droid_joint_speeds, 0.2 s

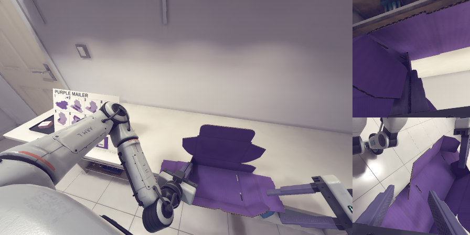R joints 36 57 -40 95 108 -83 53, 409 -205 81, -14 69 -71, 54 66 53, 69. L joints 76 24 -131 130 -4 -101 126, 430 112 50, 87 -2 -49, 2 100 0, 2. Torso joints 368. Base. Head 26 38. Camera 147 38 550, 71 35 -62, 44 -90 0

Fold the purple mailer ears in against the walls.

[-0.14, -0.07, -0.12, 0.16, -0.13, 0.27, -0.10, 0.69, 0.00, 0.00, 0.00, 0.00, 0.00, -0.01, 0.00, 1.00, 0.000, 0.000, 0.000, 0.00, 0.00, 0.00]
